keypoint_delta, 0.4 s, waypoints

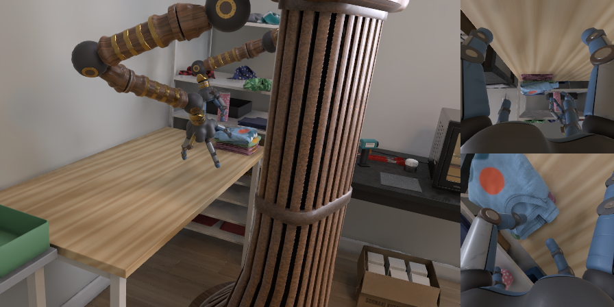R -34 512 2061, 37 91 -15, -85 40 35, 61, tips 0 -40 179, 144 0 160, 0 40 179, -146 0 157. L -50 528 1660, 22 77 60, -86 44 -25, 195, tips 0 110 179, 110 0 179, 0 -110 179, -110 0 179. Base. Camera 1427, 3 32 95, 100 -9 0

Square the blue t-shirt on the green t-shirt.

R501489499530486465456519528t500472500i503500497m500528500r500500500 L500500500t500501500i500500500m500500500r500500500 B500500500
